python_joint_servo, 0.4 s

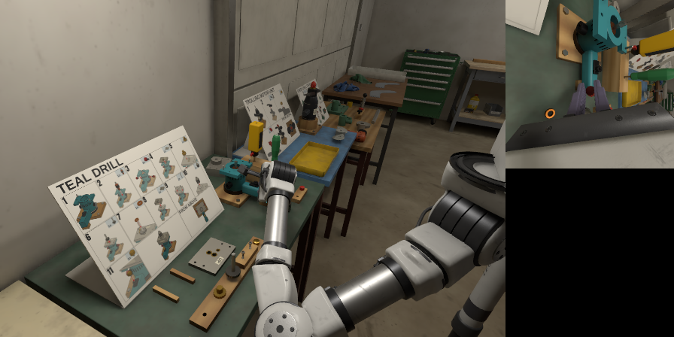R joints -54 63 85 126 126 61 -98, 731 -197 93, 50 -59 -63, 25 -60 76, 16. Torso joints 610. Base. Camera 379 543 593, 41 -78 -47, -87 -49 5
arm.servo_j([-0.947, 1.094, 1.490, 2.203, 2.197, 1.057, -1.704])
arm.gripper.move(0.016)
torso.move(0.610)
base.move(0.000, 0.000, 0.000)

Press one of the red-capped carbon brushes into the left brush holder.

arm.servo_j([-0.932, 1.008, 1.410, 2.039, 2.121, 1.060, -1.923])
arm.gripper.move(0.000)
